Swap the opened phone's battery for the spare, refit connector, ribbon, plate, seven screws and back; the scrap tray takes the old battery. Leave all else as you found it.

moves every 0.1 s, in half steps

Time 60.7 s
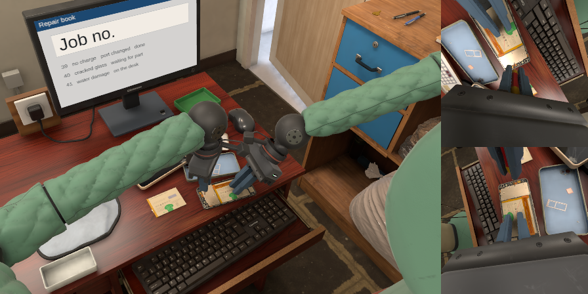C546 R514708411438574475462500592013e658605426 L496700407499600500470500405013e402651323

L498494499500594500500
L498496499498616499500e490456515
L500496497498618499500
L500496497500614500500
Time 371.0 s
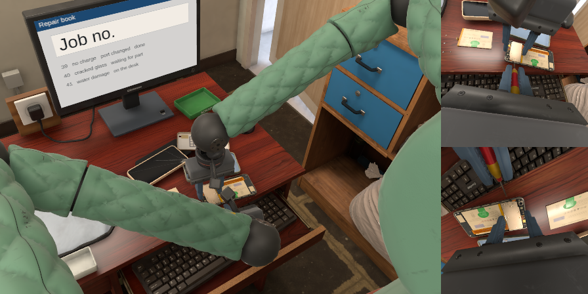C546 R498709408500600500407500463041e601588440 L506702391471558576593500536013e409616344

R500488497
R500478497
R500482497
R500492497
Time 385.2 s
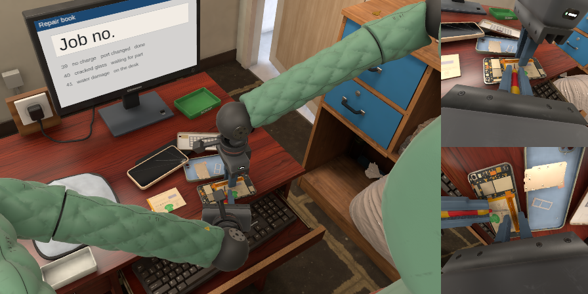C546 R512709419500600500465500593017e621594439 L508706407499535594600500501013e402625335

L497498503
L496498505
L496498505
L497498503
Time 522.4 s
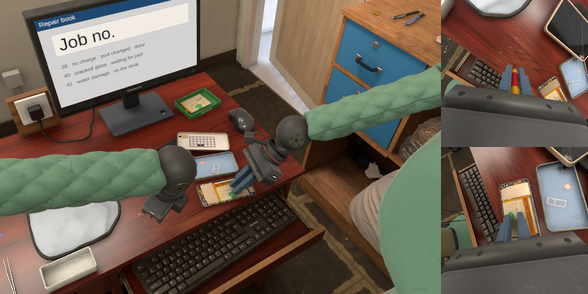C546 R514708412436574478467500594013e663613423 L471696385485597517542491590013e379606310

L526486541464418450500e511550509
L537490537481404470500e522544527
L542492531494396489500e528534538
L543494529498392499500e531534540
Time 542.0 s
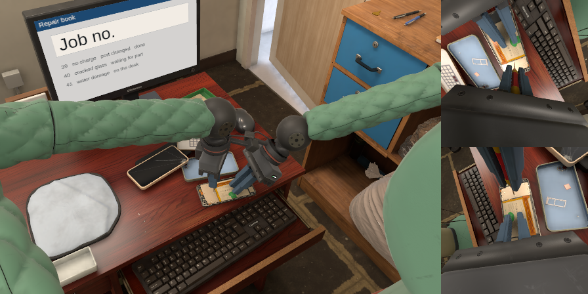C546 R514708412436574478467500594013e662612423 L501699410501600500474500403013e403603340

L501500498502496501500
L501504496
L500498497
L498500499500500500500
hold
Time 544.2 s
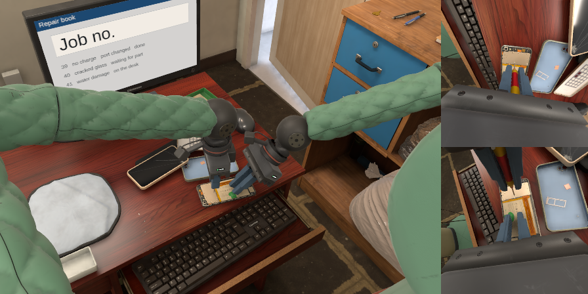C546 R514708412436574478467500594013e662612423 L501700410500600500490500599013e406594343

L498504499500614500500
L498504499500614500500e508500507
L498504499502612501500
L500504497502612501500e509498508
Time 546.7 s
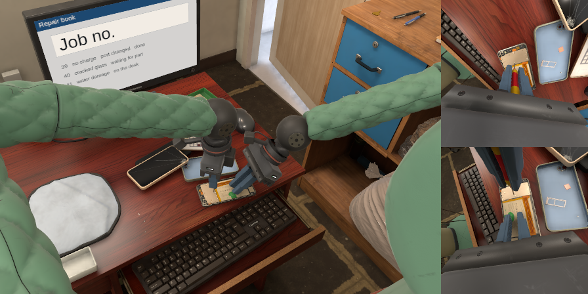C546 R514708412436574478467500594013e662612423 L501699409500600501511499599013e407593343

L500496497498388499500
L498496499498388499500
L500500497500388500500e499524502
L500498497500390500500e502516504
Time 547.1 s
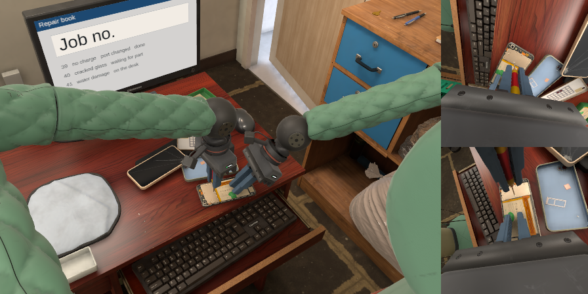C546 R514708412436574478467500594013e662612423 L501699410500600500435500576013e406595342

L500498497500386500500e502516504
L500500497500386500500e502518501
L501496498501386498500
L500496497501386498500e498518499
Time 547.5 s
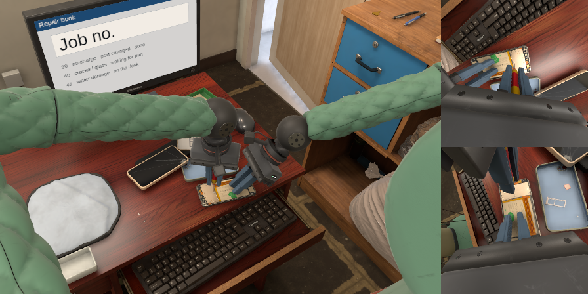C546 R514708412436574478467500594013e662612423 L501699410500600500400500503013e405597342

L500498497498388499500
L500496497498386499500e502516501
L500498497500386500500
L498498499500388500500e500514500
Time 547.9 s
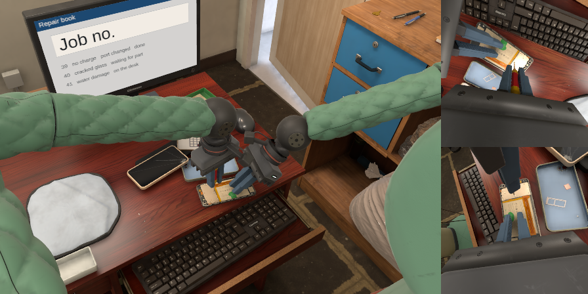C546 R514708412436574478467500594013e662612423 L501699409501600500423500436013e405599341

L500498497500394500500
L498498499500430500500
L500500497500472500500
hold
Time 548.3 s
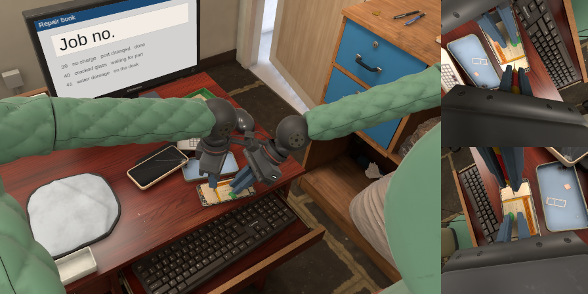C546 R514708412436574478467500594013e662612423 L501700409500600500475500403013e404601341

L500500497502500501500
hold
L501500498
hold
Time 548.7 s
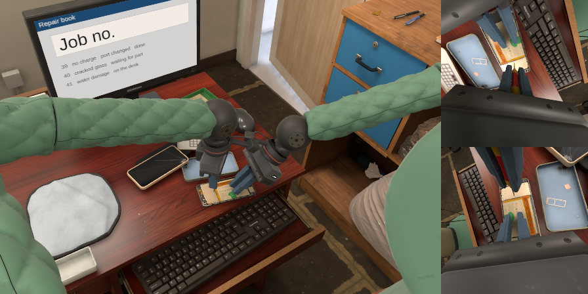C546 R514708412436574478467500594013e662612423 L501700409500600501475500403013e404601341

L498500499500500500500
hold
hold
L500502497500546500500e508502507
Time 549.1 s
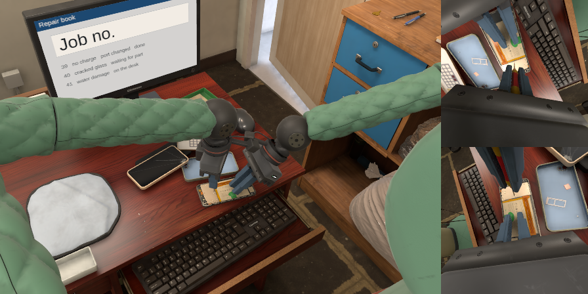C546 R514708412436574478467500594013e662612423 L501700410500600500475500403013e404601341

L500504497500592500500
L500504497500612500500e512496510
L500504497500612500500
L500504497500614500500e512496510
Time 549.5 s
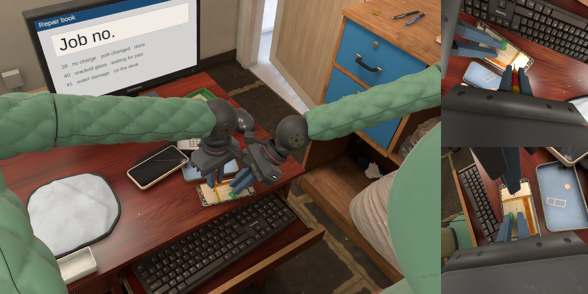C546 R514708412436574478467500594013e662612423 L501700410500600500423500436013e405598342

L500504497500614500500
L500504497502612501500e512496510
L500504497502614501500
L500504497500614500500e508500509
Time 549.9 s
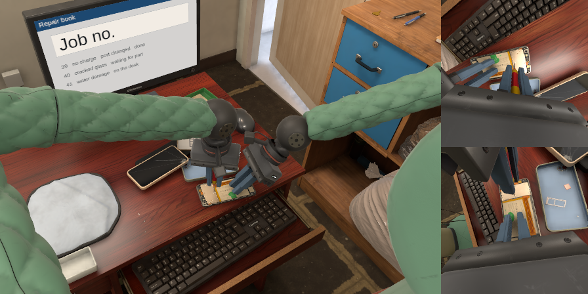C546 R514708412436574478467500594013e662612423 L501700409500600501401500512013e406596342

L498504499500616500500
L500504497502614501500e508498507
L500504497502614501500
L500504497502614501500e509498508
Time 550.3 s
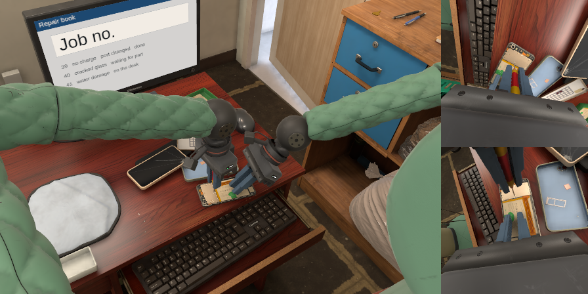C546 R514708412436574478467500594013e662612423 L501700409500600500450500587013e407594343

L498504499500614500500
L498504499500614500500e508500507
L500504497502614501500
L500504497502616501500
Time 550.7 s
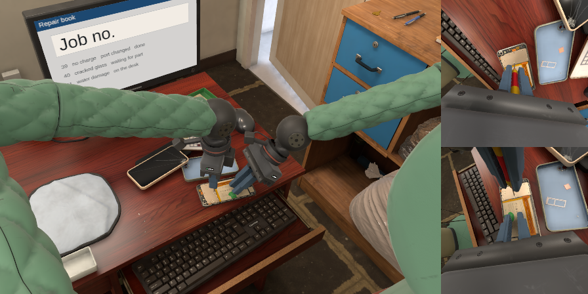C546 R514708412436574478467500594013e662612423 L501700410500600500530500595013e407592343

L500504497502614501500e508502507
L498504499500612500500
L500504497500614500500e508502507
L500504497502616501500
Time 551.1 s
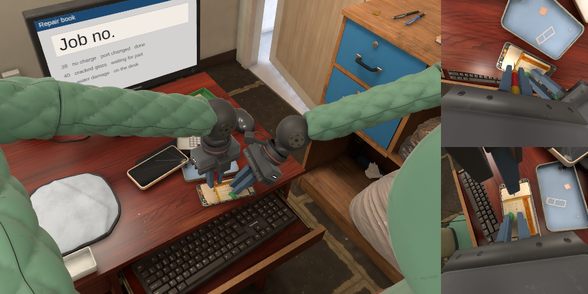C546 R514708412436574478467500594013e662612423 L501700410500600500590500544013e408591344

L500504497502614501500e508502507
L500504497500608500500
L500504497500574500500
L500504497500532500500
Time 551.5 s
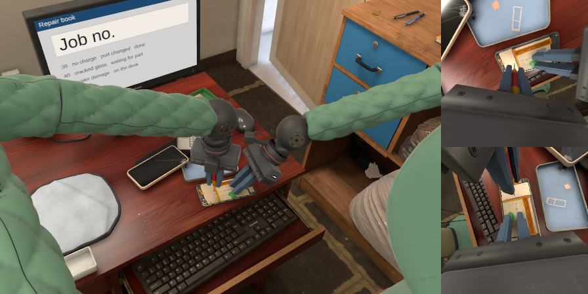C546 R514708412436574478467500594013e662612423 L501700410500600500597500474013e408590344

hold
hold
L500498497
L500494497500494500500e506500505
L500494497500454500500e506500505
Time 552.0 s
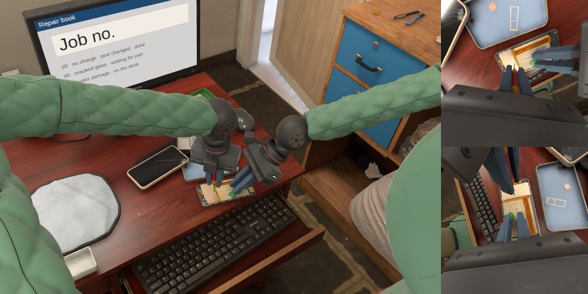C546 R514708412436574478467500594013e662612423 L501700410500600500596500473013e408589344

L498494499500412500500
L500496497500392500500e503512503
L500496497500390500500
L500496497500390500500
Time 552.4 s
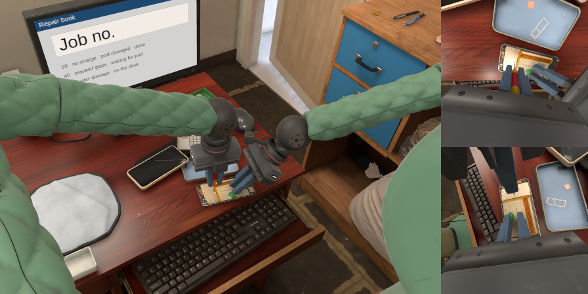C546 R514708412436574478467500594013e663613423 L501699410500600500591500542013e408590344

L498496499500386500500e500514503
L498498499500388500500
L500498497500388500500e505510504
L500502494500388500500
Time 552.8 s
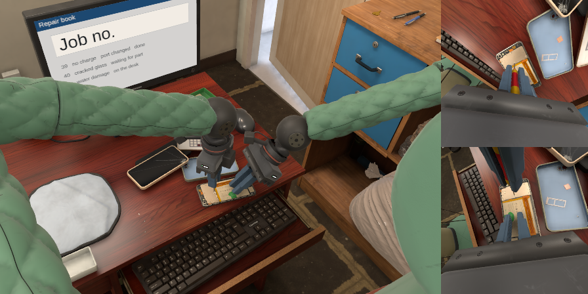C546 R514708412436574478467500594013e662612424 L501699410500600500540500591013e407591344

L500496497500388500500e503512503
L500496497500388500500
L500498497500388500500e503514503
Re490506505 L500498497500388500500
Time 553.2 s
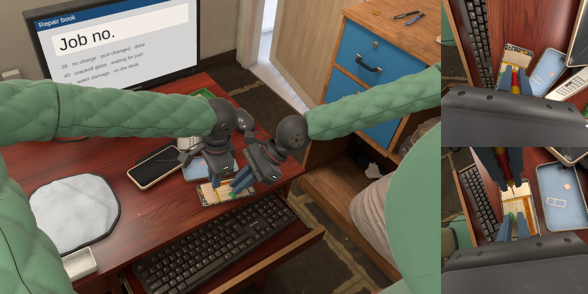C546 R514708412436574478467500594013e662613423 L501699409500600500451500587013e407592343

L500496497500388500500
L498496499501388498500
L500502497501388498500e497528500
L498496499500390500500e500520503
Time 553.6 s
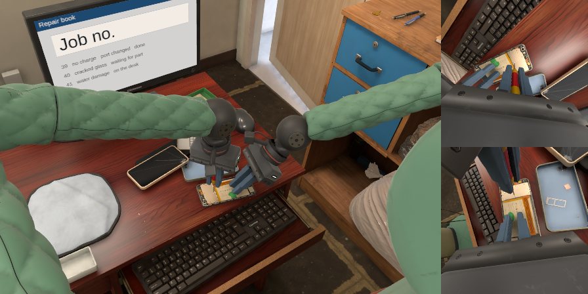C546 R514708412436574478467500594013e662612423 L501699409500600500406500533013e406594342

L501498498498388499500e502518504
L500500497498386499500
L500496497500388500500e502516501
L500496497500386500500
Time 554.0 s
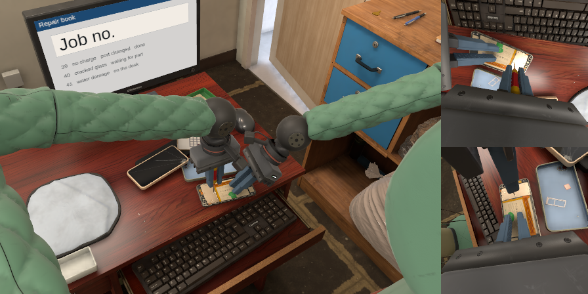C546 R514708412436574478467500594013e662612423 L501699409500600500417500444013e405596342

L501496498501388498500e500516500
L500498497501390498500
L500498497500430500500
L500502497500472500500
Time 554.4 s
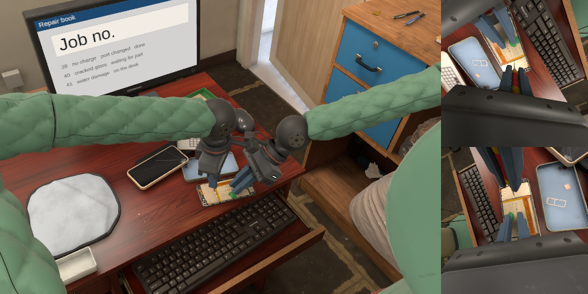C546 R514708412436574478467500594013e662612423 L501699409501600500472501404013e404599341

hold
L498500499500500503500
L498500499
hold
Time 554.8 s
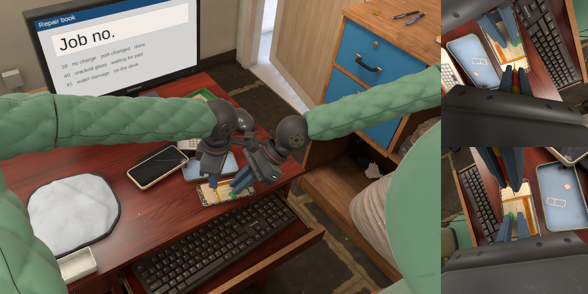C546 R514708412436574478467500594013e662612423 L501700410500600500475500403013e405599342

L500500497
hold
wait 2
L500502497500546500500e509500508
L500504497500592500500
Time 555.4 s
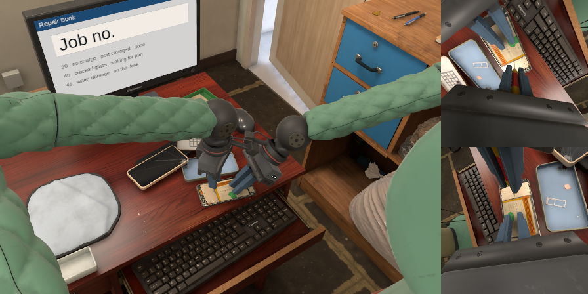C546 R514708412436574478467500594013e662612423 L501700410500600500464500407013e405598342

L500504497500612500500e511498509
L498504499500614500500
L498504499500612500500e511500509
L500504497500614500500
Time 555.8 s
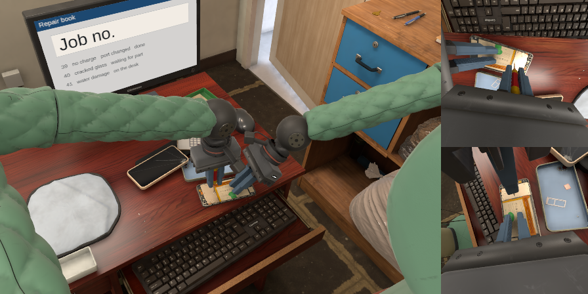C546 R514708412436574478467500594013e662612423 L501700410500600500408500462013e406596342

L500504497502616501500e509494508
L500504497502614501500
L500504497499614502500e511498509
L498504499499616502500
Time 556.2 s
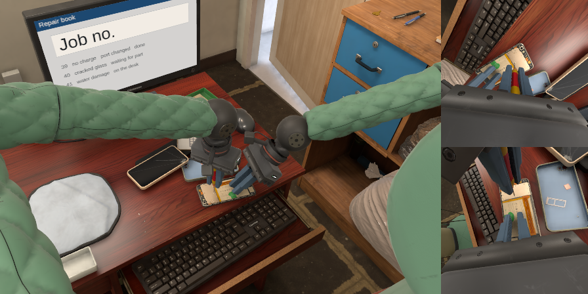C546 R514708412436574478467500594013e662612423 L501700410500600500414500552013e407593343

L498504499500614500500e506504505
L497504497500614500500e506502505
L498504496500592500500
L500504497502548501500
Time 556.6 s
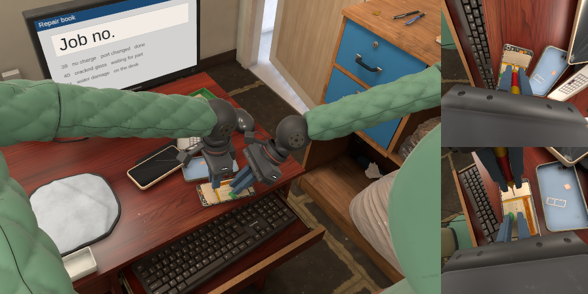C546 R514708412436574478467500594013e662612423 L501700410500600500469500595013e407592343

L500504497500516500500
hold
hold
L498498496
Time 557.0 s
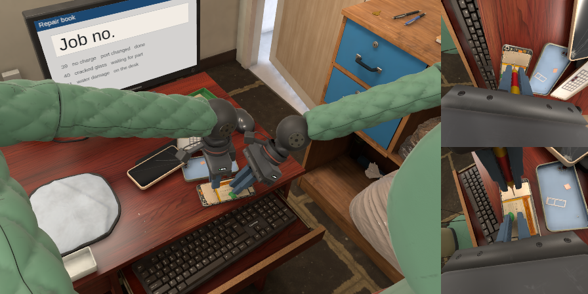C546 R514708412436574478467500594013e662612423 L501700410500600500472500596013e407592344

L498494496500492500500
L500494497500454500500e505502504
L500494497500412500500
L500494497500390500500e503510503
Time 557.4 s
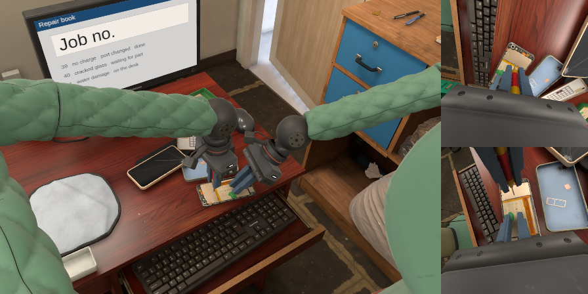C546 R514708412436574478467500594013e662612423 L501699409500600500435500576013e407592343

L498496499500390500500
L498496499501386498500e503518503
L500498497501386498500
L500498497501388498500e503518503
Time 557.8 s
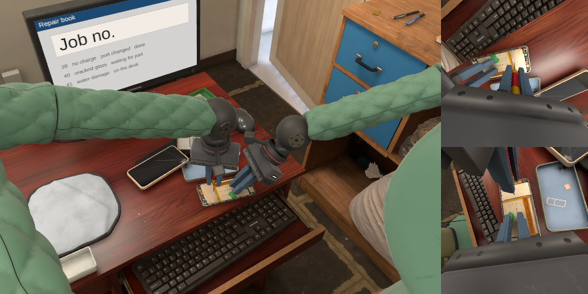C546 R514708412436574478467500594013e662612423 L501699409500600500400500504013e406594343

L500498497500388500500
L500498497500386500500e502516504
L500498497498386499500e502516504
L501498498501386498500
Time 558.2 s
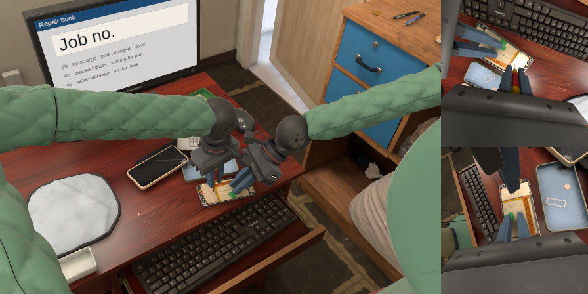C546 R514708412436574478467500594013e662612423 L501699409500600500429500429013e406595342

L500498497501386498500e500518500
L498496499500408500500
L498498499500452500500
L501502498500484500500
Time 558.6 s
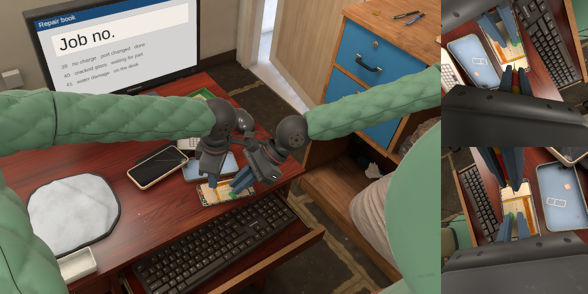C546 R514708412436574478467500594013e662612423 L501699410500600500474500403013e405597342

hold
L500500497
L500500497
L500500497500500503500
hold
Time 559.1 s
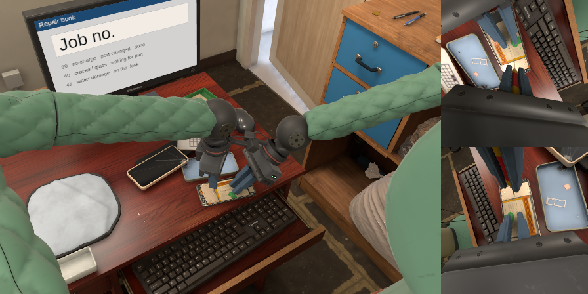C546 R514708412436574478467500594013e662612423 L501700410500600500475500403013e405597342

hold
hold
L498502499500546500500
L498504499500592500500e508504507
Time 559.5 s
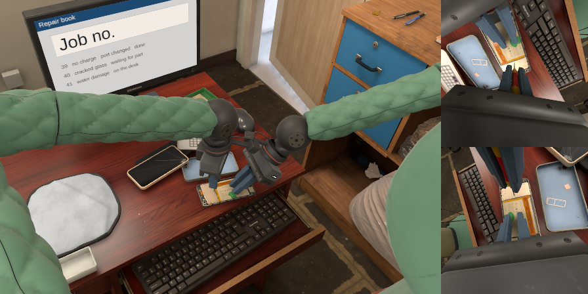C546 R514708412436574478467500594013e662612423 L501700410499600500464500407013e406597342

L497504497500614500500e508498507
L497504497500612500500
L498504499500612500500e508500509
L500504497499616502500
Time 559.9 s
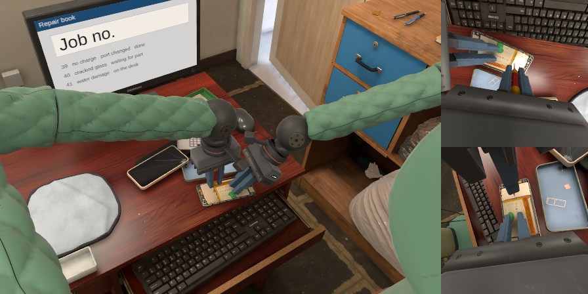C546 R514708412436574478467500594013e662612423 L501700410500600500408500462013e406595343

L500504497502616501500e509496508
L498504496500616500500
L497504497500614500500e506500505
L497504497500616500500
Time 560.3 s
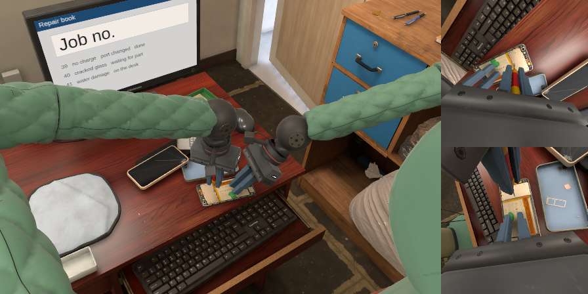C546 R514708412436574478467500594013e662612424 L501700410500600500410500543013e407593343

L498504499502612501500e508500507
L498504499500614503500
L498504499500596503500
L498504499500552500500
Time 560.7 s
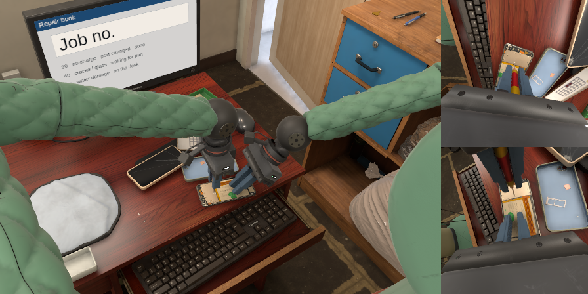C546 R514708412436574478467500594013e662612423 L501700410500600500460500591013e408592344

hold
hold
L498498496
L498494496502494501500e503498503
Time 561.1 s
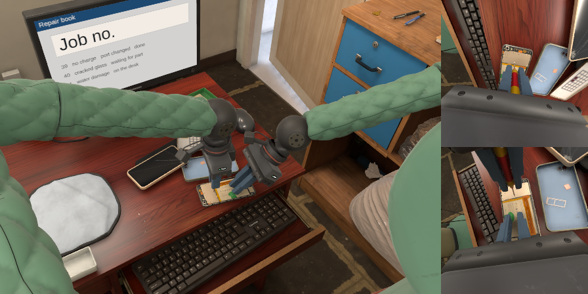C546 R514708412436574478467500594013e662612423 L501700410500600500471500596013e407592344

L498494496500454500500e503500503
L500494497500412500500
L500496497500392500500e503514503
Re488508505 L500496497500388500500
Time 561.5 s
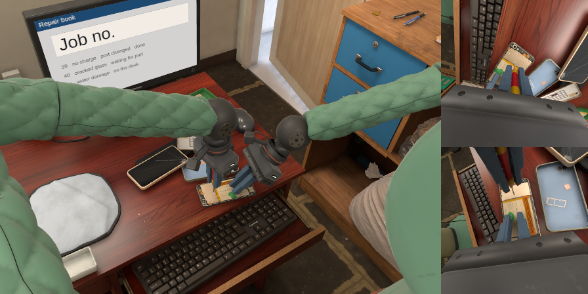C546 R514708412436574478467500594013e662613423 L501699409500600500427500568013e407591343

L500496497501390498500
L500496500501386498500
L500502497498388499500e499526502
Re488506505 L498496499500388500500e503514500
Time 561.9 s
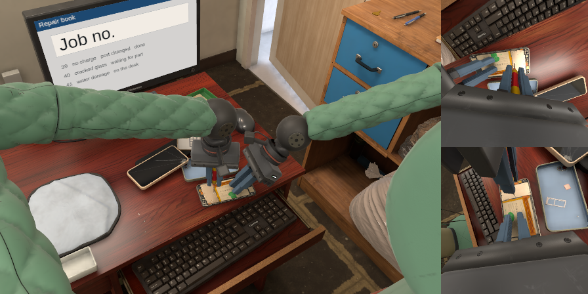C546 R514708412436574478467500594013e662612424 L501700409500600500400500504013e406594343

L500496497501386498500
L501502496501388498500e500520500
L500494500500388500500
L501498498498388499500e503514505
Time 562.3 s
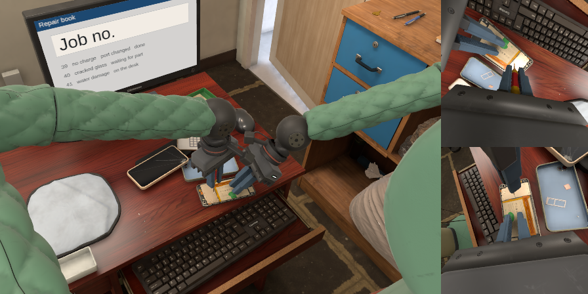C546 R514708412436574478467500594013e662612423 L501699410500600500437500422013e406595342

L500500497498408499500
L498498499500452500500
L500500497502486501500
hold
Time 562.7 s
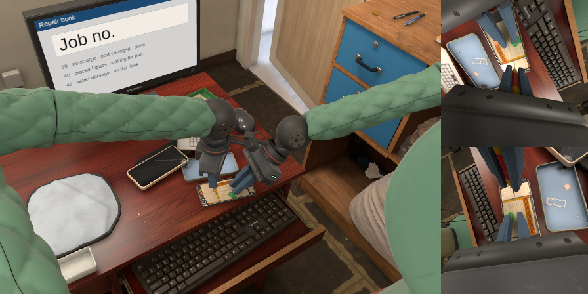C546 R514708412436574478467500594013e662612423 L501700410500600500475500403013e405596342

L500500497
hold
L498500499499500502500
hold
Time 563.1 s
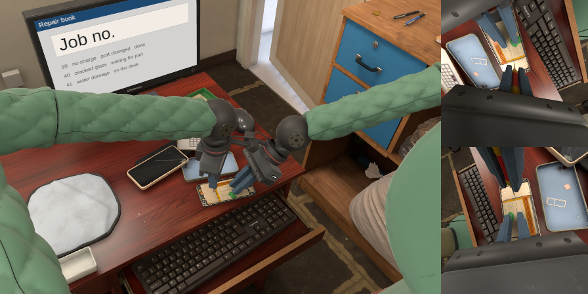C546 R514708412436574478467500594013e662612423 L501700409500600500475500403013e406596342

hold
hold
L500498497501500498500
L500496497
L500496497501500498500
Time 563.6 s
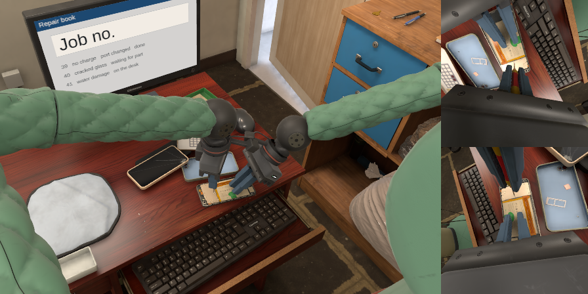C546 R514708412436574478467500594013e662612423 L501700409500600500475500403013e406596342

hold
L501498498
L500500500
L498500499500500503500
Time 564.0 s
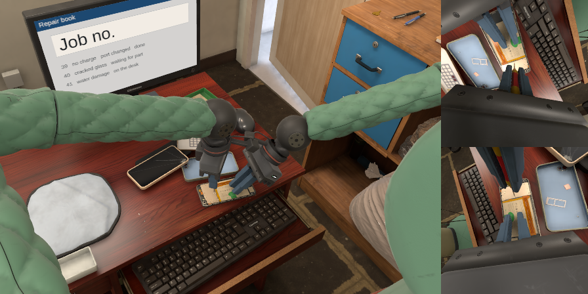C546 R514708412436574478467500594013e662612423 L501700410501600500475500403013e405597342

L500500497
hold
hold
hold
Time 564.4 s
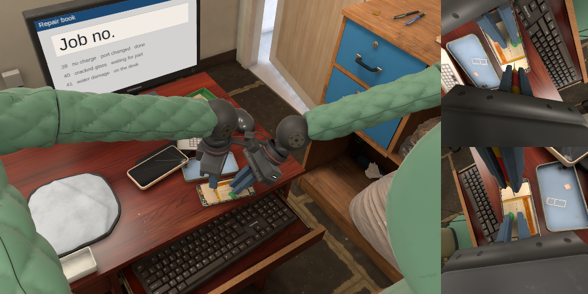C546 R514708412436574478467500594013e662612423 L501700410499600500475500403013e406596343

L498502499500546500500e506506505
L498504499500592500500
L498504499500612500500e506502508
L498504499500614500500e508496507
